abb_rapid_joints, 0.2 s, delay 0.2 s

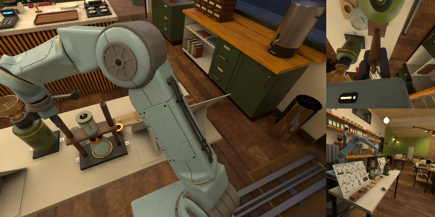R joints -22 30 32 88 -39 79 -77, 445 361 273, -1 0 -100, -93 -36 1, 20. Torso joints 458. Base. Camera 13 154 697, 62 -26 -74, -38 -92 0
MoveAbsJ [-22.0,29.9,31.7,87.8,-38.7,79.4,-77.1], vmax, fine, tool0;
g_MoveTo 20.4;
Set_torso [458.4];
Set_base [0.0,0.0,0.0];

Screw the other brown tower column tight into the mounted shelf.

MoveAbsJ [-30.1,29.7,20.3,85.3,-33.3,80.2,-31.1], vmax, fine, tool0;
g_MoveTo 0.4;
Set_base [0.0,0.1,0.0];
